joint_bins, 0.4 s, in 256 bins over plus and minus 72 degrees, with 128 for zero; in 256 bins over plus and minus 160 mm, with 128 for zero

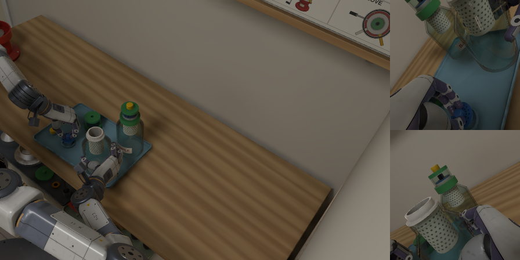R joints 84 79 -128 143 -49 -38 -172, 409 -135 91, 29 90 -32, 96 -28 9, 90, tips 15 -3 124, 21 104 125, 4 99 126, -13 96 121, -28 97 106. L joints 81 37 -92 136 45 -78 73, 403 31 49, 0 0 -100, -87 50 0, 8, tips 16 -36 124, 23 -61 124, 6 -57 125, -10 -40 60, -21 -39 54. Torso joints 592. Base. Camera -77 -850 1111, 56 40 -72, 66 -74 11

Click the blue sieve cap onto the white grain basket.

128 128 128 128 127 128 128 198 128 128 128 128 128 128 128 128 128 128 128 128 128 128 128 145 118 142 123 154 121 126 0 128 128 128 128 128 128 128 128 128 128 127 127 128 127 127 129 128 128 128
